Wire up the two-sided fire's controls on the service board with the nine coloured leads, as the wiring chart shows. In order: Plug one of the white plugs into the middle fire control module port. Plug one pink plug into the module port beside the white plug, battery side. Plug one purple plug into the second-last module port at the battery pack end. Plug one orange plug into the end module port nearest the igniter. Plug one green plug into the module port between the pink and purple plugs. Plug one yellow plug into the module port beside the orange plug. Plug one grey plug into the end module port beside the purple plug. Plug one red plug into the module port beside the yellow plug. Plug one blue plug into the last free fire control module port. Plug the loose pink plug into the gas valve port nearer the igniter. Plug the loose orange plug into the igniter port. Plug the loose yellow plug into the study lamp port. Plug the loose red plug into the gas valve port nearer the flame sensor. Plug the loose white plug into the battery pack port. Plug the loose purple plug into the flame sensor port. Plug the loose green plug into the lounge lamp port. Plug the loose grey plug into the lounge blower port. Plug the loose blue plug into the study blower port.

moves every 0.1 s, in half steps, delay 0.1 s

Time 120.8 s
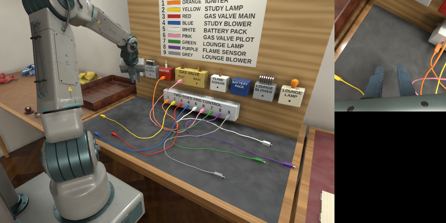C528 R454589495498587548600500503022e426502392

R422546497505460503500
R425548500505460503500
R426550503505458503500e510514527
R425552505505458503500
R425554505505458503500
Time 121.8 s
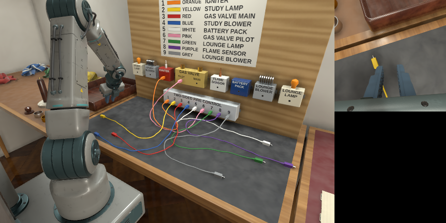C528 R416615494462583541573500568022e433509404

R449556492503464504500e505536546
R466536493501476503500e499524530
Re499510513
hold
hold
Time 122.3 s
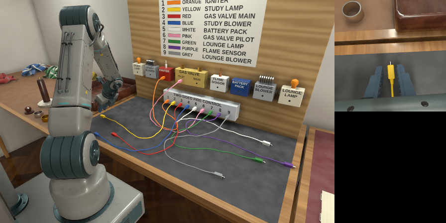C528 R406626493451581532554500584022e434515413

hold
R499524502500496500500
R496544503500492500500
R498548504500492500500
R500534500
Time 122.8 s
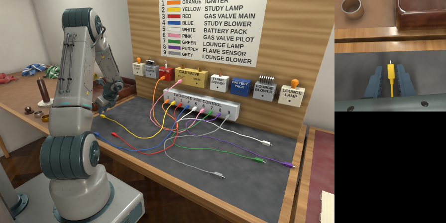C528 R405630493450581530552500585022e435518416

R501522498
R500518500
hold
hold
hold
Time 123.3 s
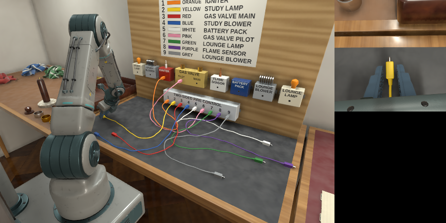C528 R405636493449581530551500586022e436521419

R500504500500500500478
hold
hold
hold
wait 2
R504480506500508500500
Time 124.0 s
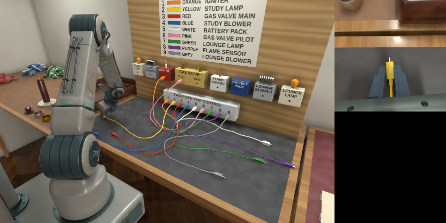C528 R405636493449581530551500586012e437521419

R508456512500516500500
R510438516500526500500e478464461
R512438517500534500500e473464459
R515442520500540500500
R517442521501542498500
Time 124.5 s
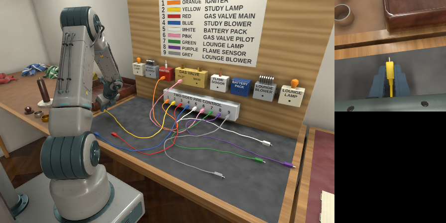C528 R407626496455581538564500577012e433515413

R519442525501540498500
R520444527500540500500
R524446529500540500500
R524446529500540500500
R524448529501540498500
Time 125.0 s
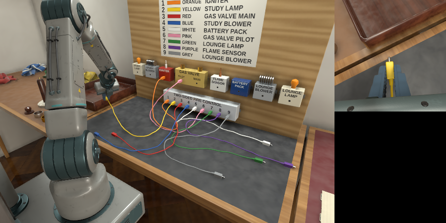C528 R412612502470581551587500550012e427509404

R527450532501540498500
R531454537500542500500
R533458538500542500500
R534462540500542500500
R535466543500540500500
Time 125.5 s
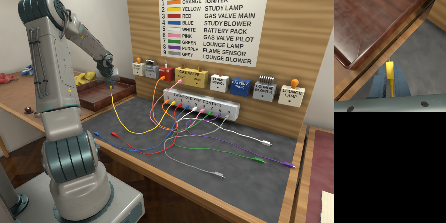C528 R419600510490581558599500517012e414509401

R537470544500540500500
R539474545501540498500e440548529
R539478545503542499500
R540482547503542499500
R543488549500540500500
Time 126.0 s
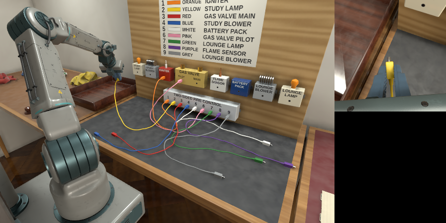C528 R428592522511581558598500482012e400519407

R543492549500540500500
R543496549500540500500
R542500546502540501500
R540504547502530501500
R537508544501516498500
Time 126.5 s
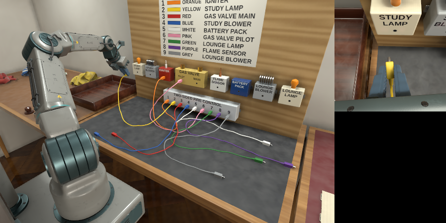C528 R438590534530581550586500449012e397536420

R524504529501506498500
hold
R500498500
hold
hold
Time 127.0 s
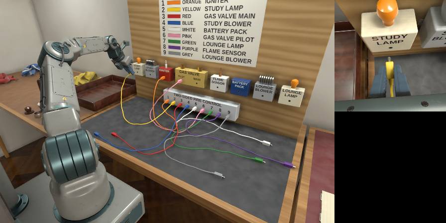C528 R443591540534581548582500443012e401543427

hold
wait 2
R510500507
R519500516
R522502519
R516502518
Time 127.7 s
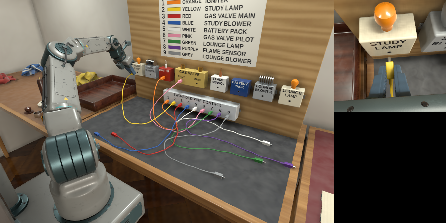C528 R445591542534581548582500443012e403544428

R510500516
R513500519
R517500525
R520500529
R518500528
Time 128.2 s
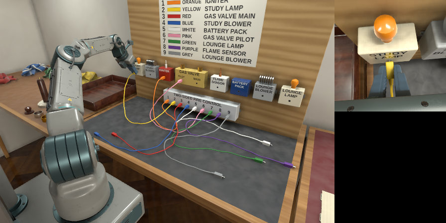C528 R447591545534582547582499442012e408547432

R516500523
hold
R516500523
hold
R510500516
R503500504
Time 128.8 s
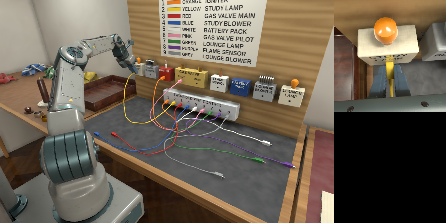C528 R448591545533582546582499442012e410548433

R499500497e471490486
R500500496
R499500497
hold
R499500497
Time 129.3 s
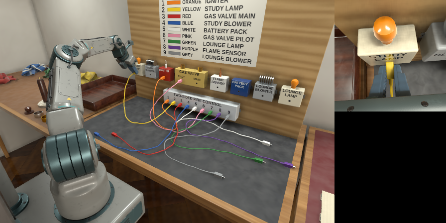C528 R448592545534581548582500443012e407547432

R499500497500500500510
hold
hold
hold
hold
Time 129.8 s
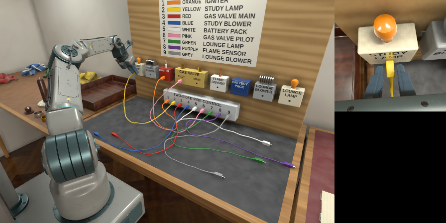C528 R447592545534581549582500443022e406547431

hold
hold
R503500499
R496490489
R485470471499496502500
R471456449497486501500
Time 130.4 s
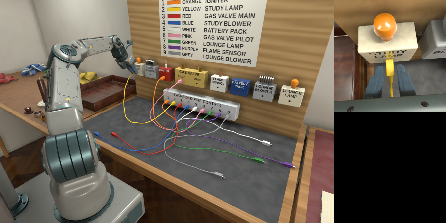C528 R446591544533581549582500443022e406546431

R466460431496472503500
R463478419495464502500
R462494412495460502500
R463506408495460502500e504414416
R470516409492460503500
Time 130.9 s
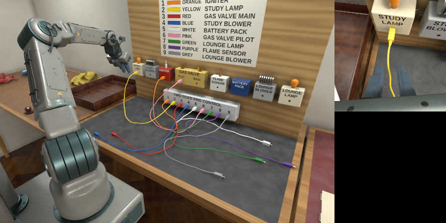C528 R438584525519583553594500467022e400525413

R477524408493462501500
R480530409493460501500
R486534407493460501500
R491538410493460501500
R495542412494460499500
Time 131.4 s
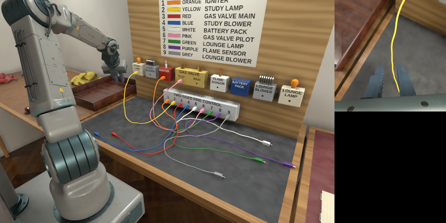C528 R433591502500585552600500501022e410507395

R495542412494460499500e553468463
R498544413494460499500e546476468
R498546413494460499500
R500550414494460499500
R500550414494460499500
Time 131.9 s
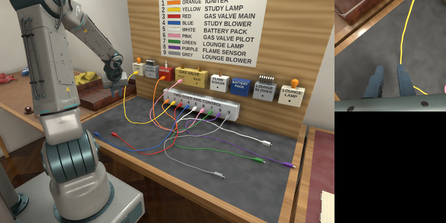C528 R432602480484588545594500535022e424499385

R500552414495460497500
R501554417495460497500
R500558419493460497500
R500560420493460497500
R497562426495462497500
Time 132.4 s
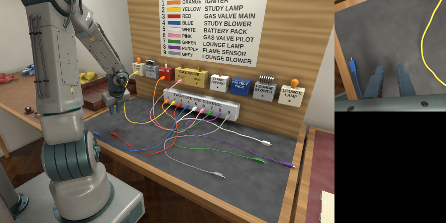C528 R433616459472590533576500565022e431498383

R498560433497464496500e504512529
R500546453497472496500
R498524475
hold
hold
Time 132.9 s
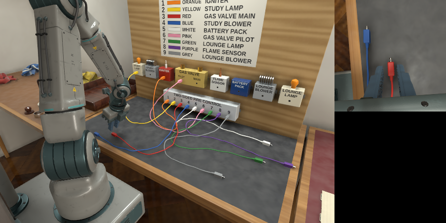C528 R432627447468591524560500580022e433500388

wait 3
R502500501
hold
R502500501
hold
hold
R499522502500504500500
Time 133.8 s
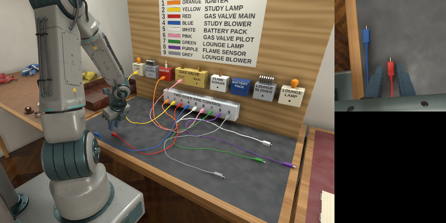C528 R433627447468591524560500580022e433500388

R499544502500508500500
R500548500
R500534500
R501522498
R500518500
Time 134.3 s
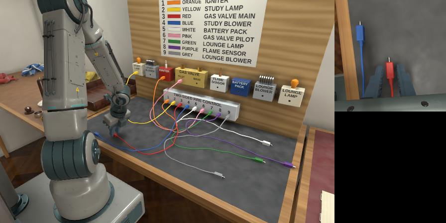C528 R433635447469591525563500578022e433503396

hold
hold
hold
R502504501500500500478
hold
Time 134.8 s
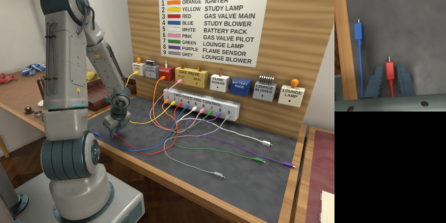C528 R433637447468591526563500578022e434504397

hold
hold
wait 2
R511478505500506500500
R521450507500514500500
R533424513500526500500
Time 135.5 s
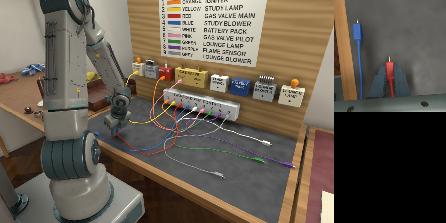C528 R434634448469591526565500576012e434504396

R545418517500534500500
R555418524500540500500
R562420524500540500500
R567424527501540498500
R571430528498542499500
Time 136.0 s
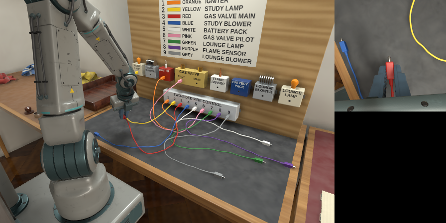C528 R447614453478591535585500553012e435496379

R577438529498542499500
R583444530500542500500e498498495
R589454531500542500500
R592460530500542500500
R595468529501540498500
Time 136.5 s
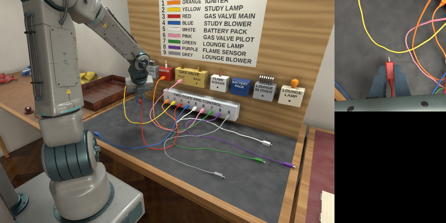C528 R467599460492592539598501519012e435495375

R597470528501540498500
R599476529501542498500
R598480530500542500500
R599484529500540500500e498528565
R598486530500540500500
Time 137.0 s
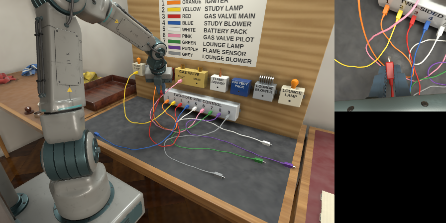C528 R491593468506592540599500484012e436498385

R599488535501540498500
R598490537501542498500
R595496538501540498500
R586502538501536498500
R573506536500526500500
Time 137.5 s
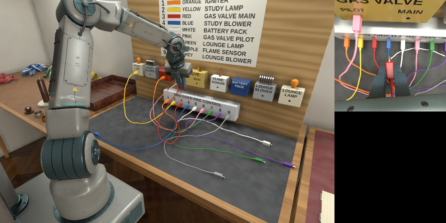C528 R516591477520592535587500451012e438508403

R557506533500514500500
R535504521
R512502508503502499500
hold
hold
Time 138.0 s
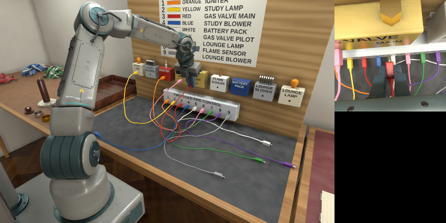C528 R525592483523591534582500443012e444516413

hold
R509500509e503512512
R518498517
R521500521
R516500518
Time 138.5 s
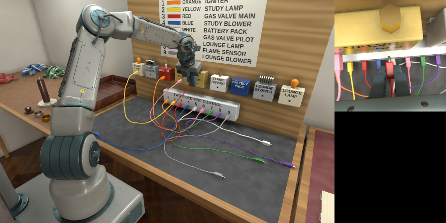C528 R528592485523591533582500443012e444518415

R512500517
R513500519
R516500523
R520500527
R519500526
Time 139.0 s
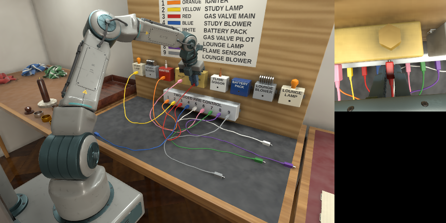C528 R530592488522592532582500443012e448521418

hold
hold
R507500510
R498500499
R497500496
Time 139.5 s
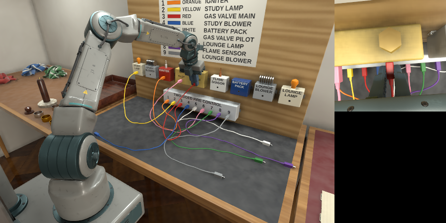C528 R530592488522592532582500443012e449522419

hold
hold
R499498497500500500510
hold
hold
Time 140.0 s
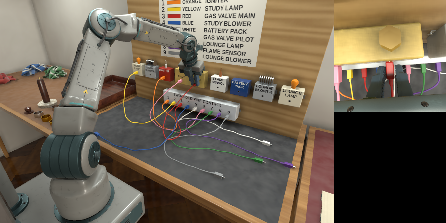C528 R530592488523591534582500443022e447520417

hold
hold
hold
R492478483500502500500
R486458463500508500500
R481450432500520500500e456460462
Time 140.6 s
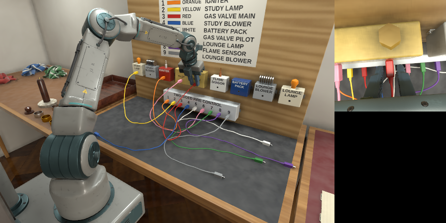C528 R529591487523591534582500442022e447519416

R482466410498530499500e446460459
R484484398498536499500e443462456
R487498390500540500500e450466457
R499512389500540500500e461476464
R511520391499540502500e475486477
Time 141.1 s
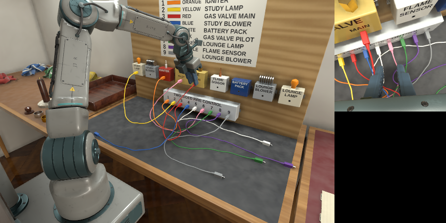C528 R526583465531591527565500424022e435509405

R531528395499540502500
R546532402498540499500
R557536410498538499500
R565538418498538499500
R573540424500540500500
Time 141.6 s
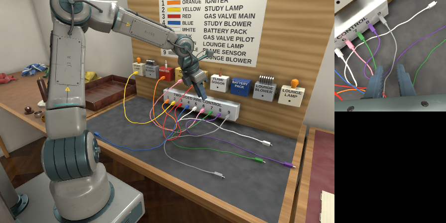C528 R534590440538591515535500406022e434508404

R579540431500540500500e554540549
R582542437500540500500e561548553
R583544444500538500500e570556553
R588546453498538499500e577562549
R590548463498538499500e583570545
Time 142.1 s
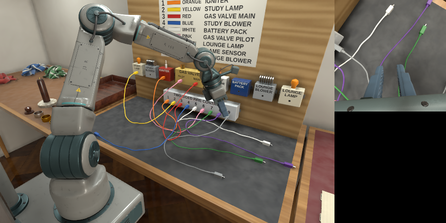C528 R554601423540591501501500400022e448518415

R591552474500540500500e586580542
R592552483501540498500e589588537
R592552497501538498500e588596530
R592552505501538498500
R590552515500538500500
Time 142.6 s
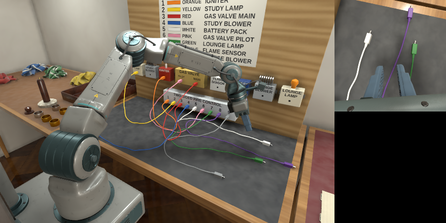C528 R577614417538591487468500405022e470539425

R585552522500538500500
R576546527501534498500
R561538526501528498500
R536522517501516498500
hold
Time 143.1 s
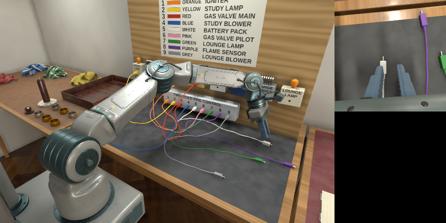C528 R597626423532591475440499420022e492563424

hold
hold
hold
R500522504500502500500
R503542508
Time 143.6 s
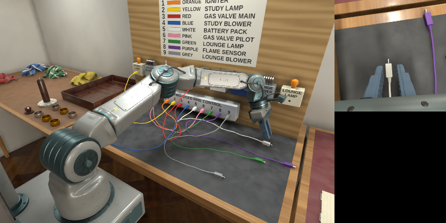C528 R599627424532591475438500421022e494565423

R503548508500502500500
R501534503
R498522499
R500516500
R500510500
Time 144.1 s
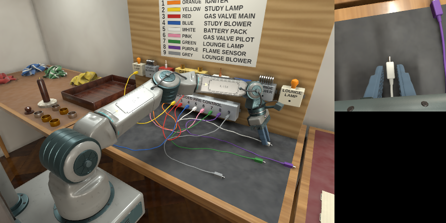C528 R599636425532591474437500422022e495570423

hold
R500504500500500500478
hold
hold
hold
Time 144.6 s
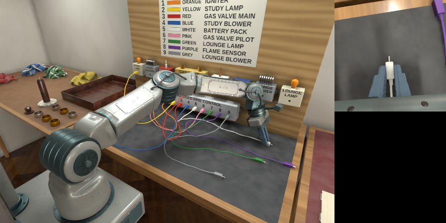C528 R599637425532591475437501422012e495570423

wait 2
R496482500499494502500
R493458501499486502500e484472506
R489440504500474500500
R488442503500466500500
R484444501500460500500
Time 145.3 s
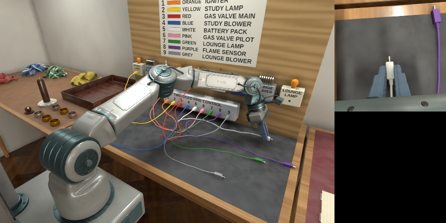C528 R598629425535591479447500415012e492565424

R482444500500460500500
R478446499500460500500
R478446499499460502500
R475448497499460502500e470434484
R472450498499460502500e467436480
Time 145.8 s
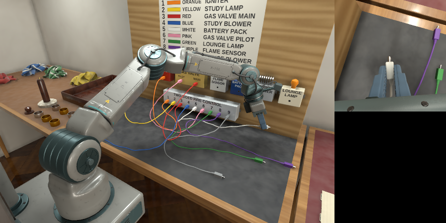C528 R593615425540591492480500402012e484548422

R470452499500460500500
R469452501500460500500
R467452505500460500500
R462456511499460502500
R460458515499462502500
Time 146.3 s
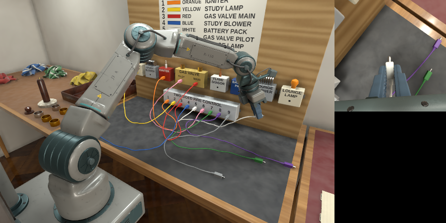C528 R585603426541591506515500401012e477531416

R458460518501462503500
R458466524502460501500
R457470531500460500500e475462473
R458474538500460500500e477470478
R461478541499460502500e483476479
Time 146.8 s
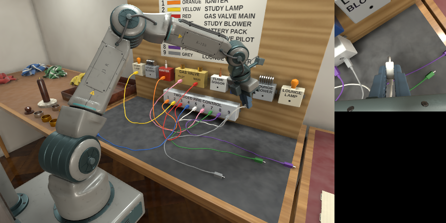C528 R574594431536591519548500412012e470518407

R466484544501460503500e493484481
R475488550500460500500
R484494559500460500500
R494498559500462500500
R506504558502472501500
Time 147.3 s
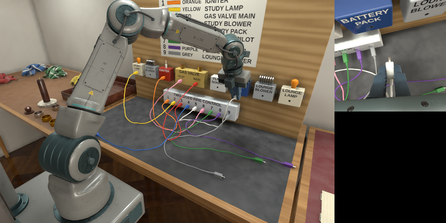C528 R567590444527591530575500434012e469515404

R512508554502484501500
R510506536500492500500
R504502515
hold
hold
